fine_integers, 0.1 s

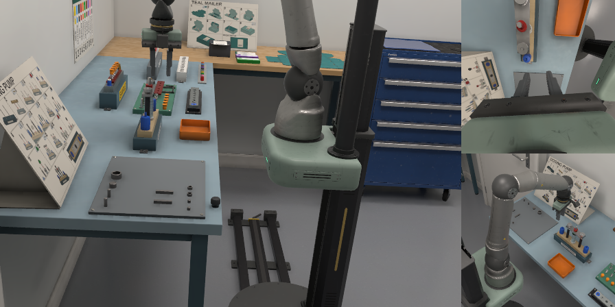R 463 -6 232, 0 0 -100, -99 -14 0, 34. Base. Camera 348 1527 598, -7 -93 -37, -100 4 7
46345,-598,23231,-23762,20535,-15,3350,0,0,0

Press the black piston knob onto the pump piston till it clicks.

44083,4324,21451,-25386,18479,-14,3350,-2,6,0
